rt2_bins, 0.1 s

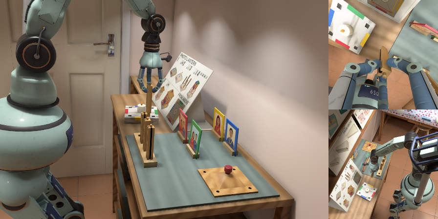R 380 61 186, -1 -1 -100, -9 -100 1, 16, tips 0 -14 146, 15 8 146, -16 8 146. Base. Camera 127 -1054 533, 26 90 -35, 97 -25 6

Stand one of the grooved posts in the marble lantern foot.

0 135 142 124 128 128 125 252 128 128 128 128 128 128 128 128 128 128 128 128
